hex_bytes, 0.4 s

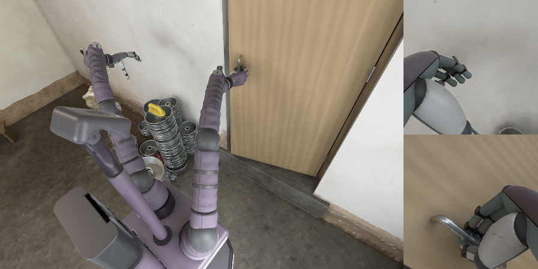R 136 645 1082, 14 13 98, 99 -1 -14, 0, tips 15 37 137, 20 45 139, 4 43 138, -12 51 135, -28 49 122. L -500 647 1196, 33 90 30, -53 44 -73, 114, tips 15 24 137, 21 -109 141, 4 -109 140, -13 -110 136, -28 -111 118. Camera 1710, -8 73 68, 99 11 0

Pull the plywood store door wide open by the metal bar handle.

79076149D9638037C4FFF7FC8307FC7F77E27F18067CF7FD8008008007FB80F7FF7FF801800800800800000800800800800800800800800800800800800800800800
